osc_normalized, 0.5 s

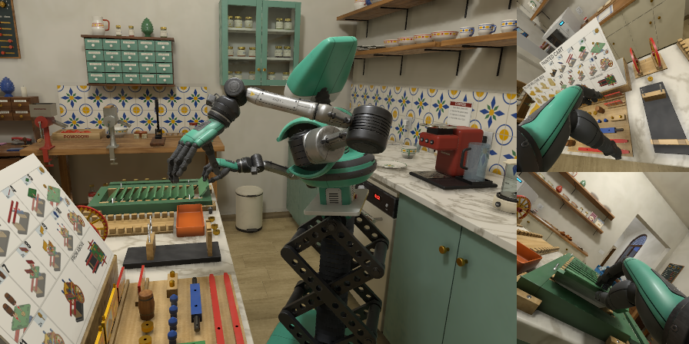R 509 43 945, 61 39 -69, 57 39 72, 2, tips 15 38 125, 24 56 126, 7 56 125, -10 43 56, -22 41 51. L 235 567 1130, 1 0 -100, -57 -82 -1, 96, tips 15 12 123, 21 -106 124, 4 -106 125, -13 -107 122, -28 -104 102. Base. Camera -238 1317 1366, 37 -90 -25, -92 -38 2

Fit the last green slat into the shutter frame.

[-0.007, 0.040, -0.046, -0.033, -0.027, -0.031, 1.00, 0.000, 0.000, 0.000, 0.000, 0.000, 0.000, 0.000, 0.000, 0.000, 0.000, 0.000, 0.000, 0.000, 0.000, 0.000, 0.000, 0.000, 0.000, 0.000, 0.000, 0.000, -1.00, 0.000, 0.000, 0.000, 0.000, 0.000, 0.000, 0.000, 0.000, 0.000, 0.000, 0.000, 0.000, 0.000, 0.000, 0.000, 0.000, 0.000, 0.000]
